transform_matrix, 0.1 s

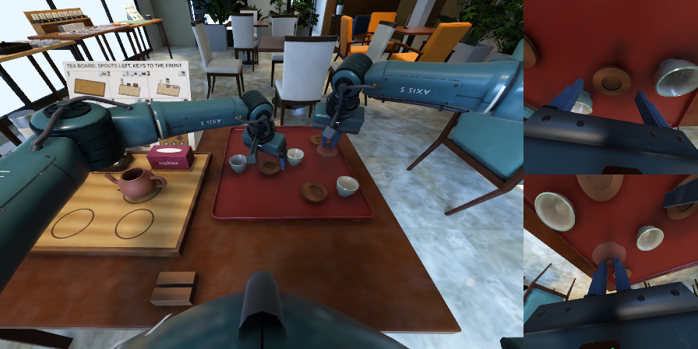R 582 -192 867, 33 -10 -94, 27 96 0, 15. L 587 -22 798, 30 -17 -94, 51 86 1, 93. Base. Head 0 43. Camera 112 0 1178, 73 0 -68, 0 -100 0
right matrix: -0.905 0.273 0.326 0.582 0.256 0.962 -0.095 -0.192 -0.339 -0.003 -0.941 0.867; gripper: 0.015
left matrix: -0.808 0.507 0.301 0.587 0.477 0.862 -0.171 -0.022 -0.347 0.005 -0.938 0.798; gripper: 0.093
base: 0.000 0.000 0.000
head: 0.002 0.749

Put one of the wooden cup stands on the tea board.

right matrix: -0.905 0.273 0.325 0.582 0.256 0.962 -0.095 -0.192 -0.339 -0.003 -0.941 0.867; gripper: 0.009
left matrix: -0.808 0.507 0.301 0.593 0.478 0.862 -0.170 -0.025 -0.346 0.006 -0.938 0.780
head: -0.001 0.747
